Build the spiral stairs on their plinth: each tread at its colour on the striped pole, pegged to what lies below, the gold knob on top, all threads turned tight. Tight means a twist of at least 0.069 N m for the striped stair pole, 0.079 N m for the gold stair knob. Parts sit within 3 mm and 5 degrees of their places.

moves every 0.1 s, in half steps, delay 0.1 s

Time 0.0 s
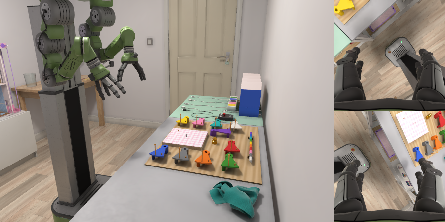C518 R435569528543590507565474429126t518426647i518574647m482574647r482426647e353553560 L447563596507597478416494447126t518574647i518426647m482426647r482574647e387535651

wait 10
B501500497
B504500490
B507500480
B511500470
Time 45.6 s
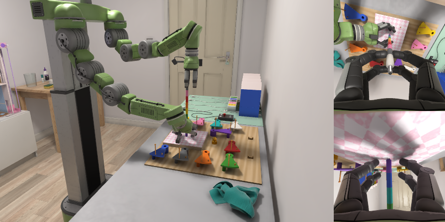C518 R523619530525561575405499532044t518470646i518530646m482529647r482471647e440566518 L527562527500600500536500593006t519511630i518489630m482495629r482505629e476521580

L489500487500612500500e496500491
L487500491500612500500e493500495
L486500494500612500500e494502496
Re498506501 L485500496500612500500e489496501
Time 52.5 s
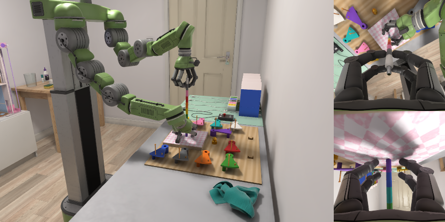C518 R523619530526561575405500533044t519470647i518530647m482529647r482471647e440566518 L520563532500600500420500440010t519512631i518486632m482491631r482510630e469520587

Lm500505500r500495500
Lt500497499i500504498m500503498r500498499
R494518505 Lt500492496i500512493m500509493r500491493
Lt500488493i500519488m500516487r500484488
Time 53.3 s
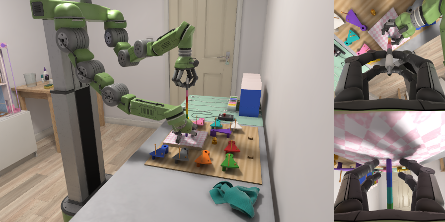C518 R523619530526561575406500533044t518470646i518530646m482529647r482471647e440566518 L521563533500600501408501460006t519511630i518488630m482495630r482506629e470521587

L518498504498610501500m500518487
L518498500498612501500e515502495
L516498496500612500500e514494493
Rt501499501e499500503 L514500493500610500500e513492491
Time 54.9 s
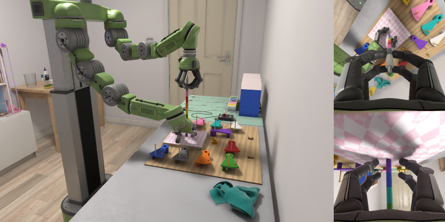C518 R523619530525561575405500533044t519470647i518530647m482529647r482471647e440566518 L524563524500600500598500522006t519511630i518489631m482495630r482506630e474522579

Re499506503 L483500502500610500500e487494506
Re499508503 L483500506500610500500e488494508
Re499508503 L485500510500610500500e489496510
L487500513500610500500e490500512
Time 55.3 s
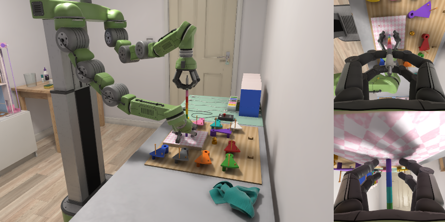C518 R523619530525561575405500533044t519470646i518530647m482529647r482471647e440567518 L520563525500600500582500443006t519511630i518488631m482495630r482506630e471521581

L487500515500612500500e494508510
L491500518500612500500
Ri500500501 L496500518500610500500
L498500514501586502500t499493496i500511494m500510494r500490494
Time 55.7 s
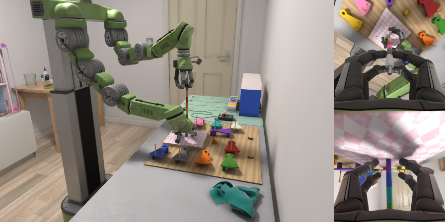C518 R523619530525561575405500533044t519470646i518530647m482529647r482471647e440566518 L518563528501600500513500401006t519511630i518488631m482495630r482506630e470525583

Rt500500501 L500498509501542502500t500500499i500501500m500501500r500499500
Lt500501500i500499500m500499500r500501500
Lt500502500i500498500m500498500r500502500
Lt500502500m500498500r500502500
Lt500503500i500498500m500497500r500503500
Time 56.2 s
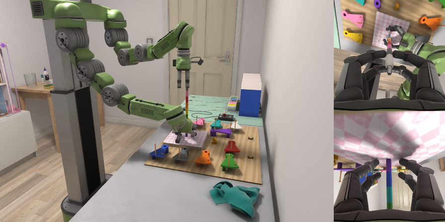C518 R523619530526561575406500533044t518470647i518530647m482529647r482471647e440567518 L518563529500600500494500400011t519513630i518486631m482493630r482508630e470525583

Rt501500500 Lt500506500i500494499m500490500r500509500
Ri500501500 Lt500504500i500495499
Lt500502500i500498499
hold
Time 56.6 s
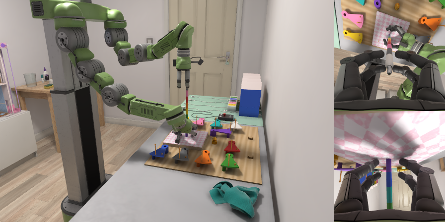C518 R523619530526561575406500533044t518470647i518530646m482529647r482471647e440567518 L518563529500600500494500400020t519518630i518482630m482484630r482516630e470525583

Rt501500500 L499500498500474500500i500501500
L502500490500426500500
Ri500500501 L504500487500394500500
L508500485500384500500
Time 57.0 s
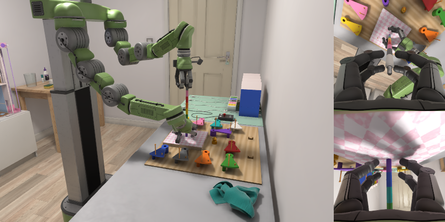C518 R523619530526561575406500533044t518470647i518530646m482529647r482471647e440567518 L519563527500600500540500408020t519518630i518482630m482483630r482517630e470522582

L512500487499382498500
L513500491499382498500e509480491
Rt501499500 L515500495500382500500e513488491
Ri500500501 L519498497500382500500e514488493
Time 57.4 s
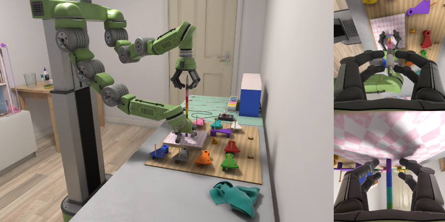C518 R523619530526561575406500533044t518470647i518530646m482529647r482471647e440567518 L522563524500600500596500473019t519518630i518482630m482483630r482517630e472516581

L519498502500382500500e513492496
L517500507500382500500e512494501
L516500510500382500500e511498504
L515500513500382500500e509500504
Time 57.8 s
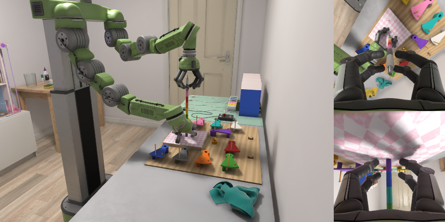C518 R523619530526561575405500533044t518470646i518530646m482529647r482471647e440567518 L525563525500600500581500558019t519518630i518483630m482483630r482517630e474515581

L513500516500382500500e506504508
L509498518499380498500e503504510
L504500521500380500500e499504512
L499502521500382500500e499510512
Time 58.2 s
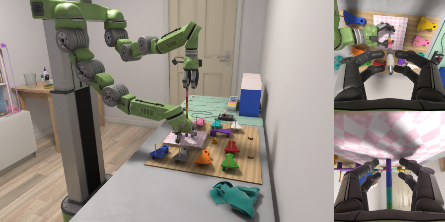C518 R523619530526561575405500533044t518470646i518530646m482529647r482471647e440567518 L527563528500600500505500600019t519518630i518483630m482483630r482517630e475516583

L496502520500382500500e496512511
Rt501500500 L492500520500382500500e495508512
Ri500500502 L488498517500382500500e492508511
L487500513500382500500e491510509
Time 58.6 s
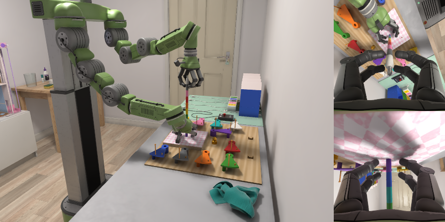C518 R523619530526561575405500533044t519470646i518530646m482529647r482471647e440566518 L526563532501600500426500567019t519518630i518483630m482483630r482517630e473518585

L482500509500380500500e490508507
Re499504503 L481500507501380502500e489504505
Rt500501500i500501501 L483502502499382503500e490506503
L483502497500382500500e491506500
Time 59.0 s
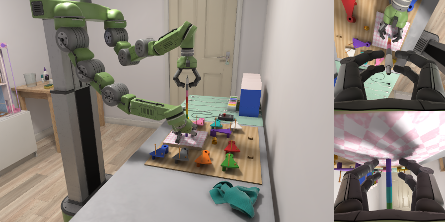C518 R523619530525561575405499532044t519470646i518529647m482529647r482471647e440566518 L522563533500600500401500485019t519518630i518483630m482483630r482517630e470520587

L487500497500408500500e493502499
L496500500500454500500
hold
hold
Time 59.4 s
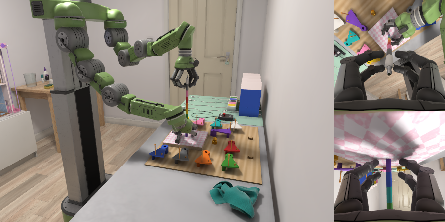C518 R523619530525561575406499533044t518470646i518530647m482529647r482471647e440566518 L521563532500600500416500445019t519518630i518483630m482483630r482517630e469520587

Ri500501501
L498498501
hold
Lt499495500i500504500m500505500r500496500
Rt501501501
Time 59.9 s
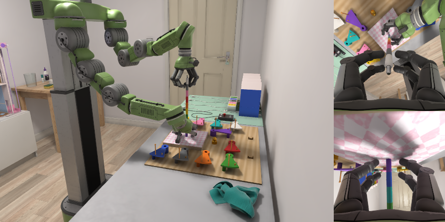C518 R523619530526561575406499533044t518470646i518530647m482529647r482471647e440566518 L520563532500600500416500446018t519517630i518483630m482483630r482517630e469520587

Li500505500r500496500
Lt500497500i500505500m500505500r500495500
Lt500497500i500499500m500505500
Lt500497500i500499500m500505500r500495500
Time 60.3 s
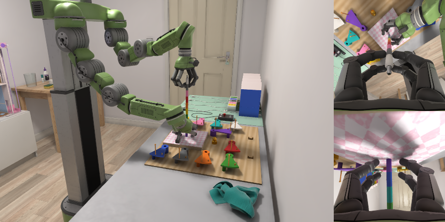C518 R523619530526561575406500533044t519471647i518530647m482529647r482471647e440567518 L520563532500600500416500446010t518512631i518487631m482490630r482511630e469520587

Ri500501500 Lt500502500m500505500r500495500
Lm500505500r500495500
Lt501500500m500501500r500498500
Rt500499500 Lt500494497i500508496m500506496r500494496
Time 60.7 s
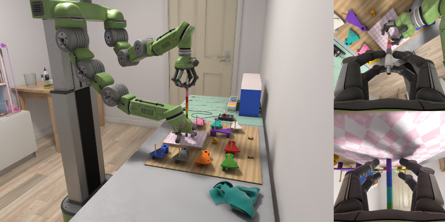C518 R523619530526561575406500533044t519471647i518531646m482529647r482471647e440567518 L520563532500600500416500446012t518513631i518485631m482494631r482507631e469520587

Lt500488494i500516491m500514490r500487490
Ri500500501 Lt500486491i500520487m500519486r500482486
Rt501499500 L504498504500526500500t500488492i500519488
L510498506500574500500t500487492r500482488
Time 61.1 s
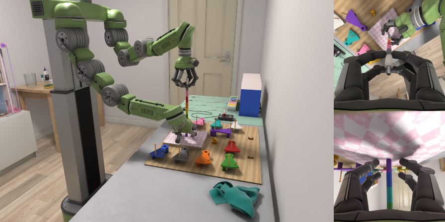C518 R523619530526561575406500533044t518470647i518530646m482529647r482471647e440567518 L521563532500600500412500452007t519510630i518487630m482495629r482506629e469520587

L517498507500606500500
Rt501499500 L518498504500616500500
L518498500500618500500e519502493
L517500494498620501500e518494491
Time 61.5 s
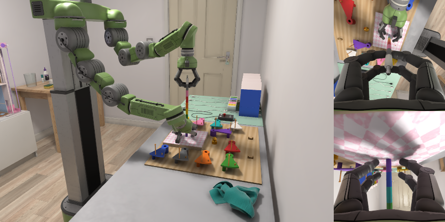C518 R523619530526561575406500533044t518470647i518530646m482529647r482471647e440567518 L524563533500600501406500533006t518510630i518487630m482495629r482506629e472522586

L515500490498620501500e513488491
L512498487500618500500e512490487
L508500485500618500500e511494486
Re499506503 L504500482500618500500e510502484
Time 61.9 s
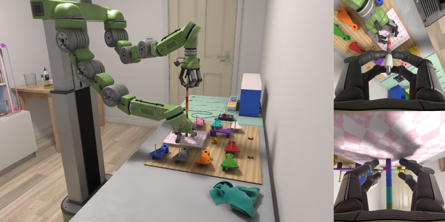C518 R523619530526561575405500533044t518470646i518530646m482529647r482471647e440568518 L527563530500600500467500594006t518510630i518487630m482495629r482506629e475520583

Re499500503 L500498482500618500500e507508483
Re503490501 L496498482500618500500
L491500482500620500500
L487500484498620501500e498504487
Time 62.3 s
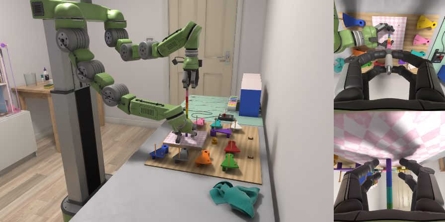C518 R523619530525561575405500532044t518470646i518530646m482529647r482471647e440566518 L527563526500600500552499585006t518510630i518487630m482495629r482506629e476522580

Ri500501502e499506503 L483498488498618501500e495498494
L482500491500618500500e491498496
Re499506503 L479500495500620500500e488492499
Re499508503 L478500500500618500500e486492503
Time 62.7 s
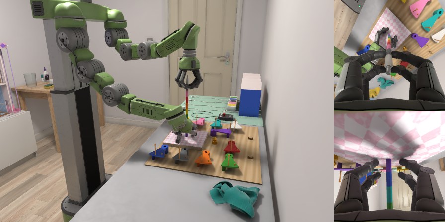C518 R523619530525561575405499532044t519470646i518530647m482529647r482471647e440566518 L524563524500600500599500513006t518510630i518487630m482495629r482506629e474522579

Re499510503 L478500504500618500500e486494507
L479500508500618500500e487496509
Ri500501501e499502503 L481500512500618500500e487498511
L486500516500618500500e488504513
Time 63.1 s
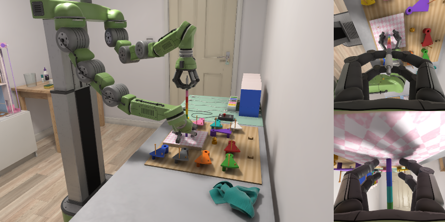C518 R523619530525561575405499532044t518470646i518530647m482529647r482471647e440566518 L520563525500600500572500431006t518510630i518487630m482495629r482506629e471521581

L487500520500618500500e494514510
L493500521500620500500
L496500518500592500500t500493496i500511495m500509495r500491495
L498500510500544500500t500500501i500501500m500501500r500499500
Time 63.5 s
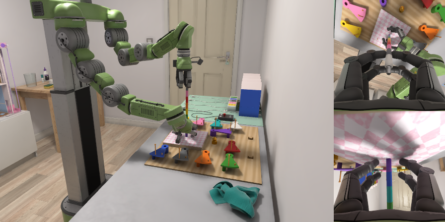C518 R523619530525561575405500533044t518470646i518530647m482529647r482471647e440567518 L518563528500600500499500400006t518510630i518487630m482495629r482506629e470525583

Lt500501500i500499500m500499500r500501500
Lt500502500i500498500m500499500r500501500
Lt500502499i500498499m500498499r500502499
Lt500503499i500497499m500498499r500502499
Lt500507499i500494500m500490500r500508500
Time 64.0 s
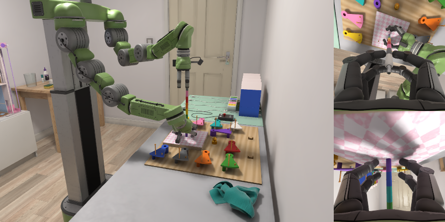C518 R523619530526561575405500533044t519470646i518530647m482529647r482471647e440567518 L518563529500600500494500400012t518513631i518485630m482493630r482508629e470525583

Rt500500501 Lt500505500i500496500r500508501
Lt500502500i500499500m500492501r500507501
Lr500504501
L499498498500474500500
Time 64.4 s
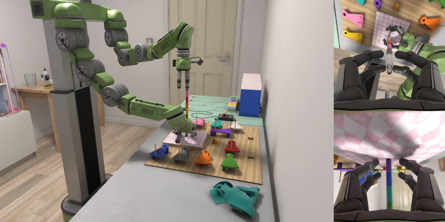C518 R523619530526561575406500533044t518470647i518530647m482529647r482471647e440567518 L518563529500600500495500400021t518518630i518481630m482484630r482516630e470525583

L503498492500428500500
L504500487500396500500
Rt501499500 L508500485500384500500
L512500487500384500500
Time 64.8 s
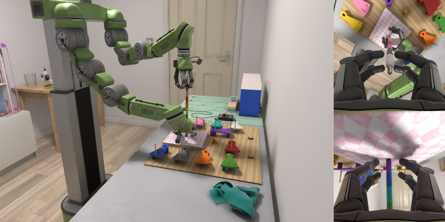C518 R523619530526561575406500533044t518470647i518530647m482529647r482471647e440567518 L519563526500600500549500413019t518517630i518482630m482483630r482517630e470519582

L513500491500384500500e509480491
Ri500502501 L515500495500384500500e512494492
Rt501500500 L517498498499384498500e513494494
L519498502499384498500e512490496
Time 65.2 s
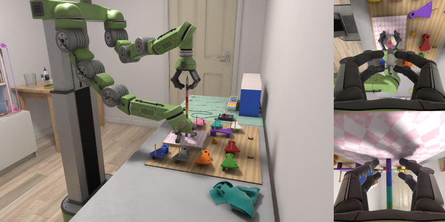C518 R523619530526561575405500533044t518470647i518530647m482529647r482471647e440567518 L522563524500600500598500482019t518517630i518482630m482483630r482517630e472516581

L519500506500382500500e513494498
L516500510500382500500e512498501
L513500513500384500500e509500504
L512500514500384500500e506502508
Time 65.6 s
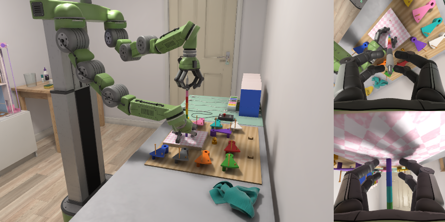C518 R523619530526561575405500533044t518470647i518530647m482529647r482471647e440567518 L526563525500600500576500564019t518517630i518482630m482483630r482517630e474515581

Rt501499500 L509500518500384500500e504506509
L505500520500384500500e502506513
L502500521500382500500e498504514
L496500520500384500500e496508513
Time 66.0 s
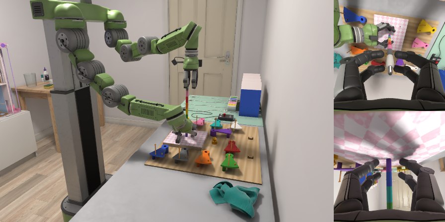C518 R523619530526561575405500532044t518470647i518530646m482529647r482471647e440567518 L527563528500600500499500600019t518517630i518482630m482483630r482517630e475516583

Rt501499500 L492502520500384500500e495512512
R494518505 L488500517500382500500e492510511
L487500513500382500500e491508509
L485500510500384500500e490506507
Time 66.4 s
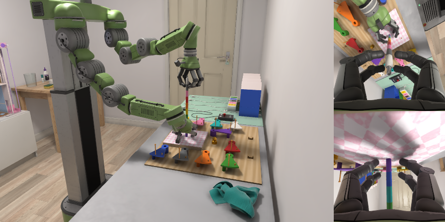C518 R523619530526561575405500532044t518470646i518530646m482529647r482471647e440567518 L525563532500600500422500563019t518517630i518482630m482483630r482517630e472519586

L484500508500384500500e489506505
L484500504500382500500e490506503
L484500499500384500500e491504500
L487500497500410500500e495498498
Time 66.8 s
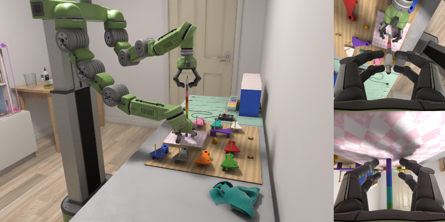C518 R523619530525561575405500532044t518470646i518530646m482529647r482471647e440567518 L522563533501600500402501481019t518517630i518482630m482483630r482517630e470520587

L493502499499456503500e497498499
hold
L501500502500500500500
hold
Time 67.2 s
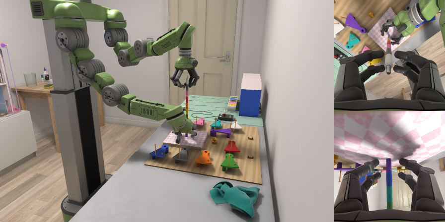C518 R523619530525561575405500532044t518470646i518530646m482529647r482471647e440567518 L521563533500600500412500453019t518517630i518482630m482483630r482517630e469520587

L501500502500500500500
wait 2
L503500501t500495500i500505500m500505500r500495500
Rt500499501
L501500502t500495500r500495500
Ri500501502 Lt500497500i500505500m500505500r500495500
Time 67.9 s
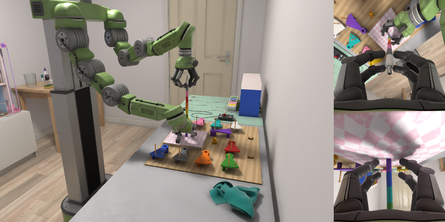C518 R523619530525561575405500532044t518470647i518530646m482529647r482471647e440567518 L521563532500600500412500453011t518513630i518486630m482487630r482513630e470519587

Lt500502500i500505500m500505500r500495500
Li500499500r500495500
R494516505 Li500499500m500505500r500495500
Lm500505500r500495500
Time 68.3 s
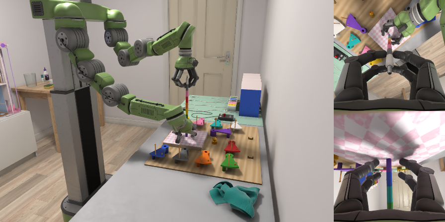C518 R523619530526561575406499533044t518470647i518530647m482529647r482471647e440567518 L521563533500600500412500453011t518514630i518487631m482492630r482508630e470519587

Rt501499500 Lt500496499i500506498m500504498r500496498
Ri500501501 Lt500490495i500515492m500511492r500489492
Rt501498500 Lt500486492i500521487m500518486r500482486
Lt500487492i500521486m500518486r500481486
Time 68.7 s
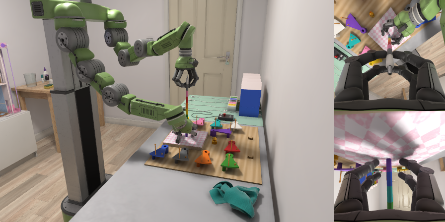C518 R523619530525561575405499532044t518470647i518530647m482529647r482471647e440566518 L521563533500600500412500453007t518511630i518489630m482495629r482505629e470520587

Lt500487492i500521486m500519487
hold
L504498503500526500500t500487492i500522486
L512500505500572500500
L516500505500604500500
L517500503500614500500
